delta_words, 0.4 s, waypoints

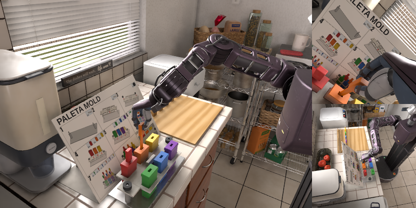R -34 443 653, -2 100 0, -85 -2 53, 7, tips 13 28 104, 20 47 105, 6 49 105, -8 35 47, -18 35 43. Base. Camera 643, 2 48 88, 100 -3 0

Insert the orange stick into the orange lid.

R down 5 tipaway 0 close 7t503517494i498491497m499494497r500500500l500500500 B500500500
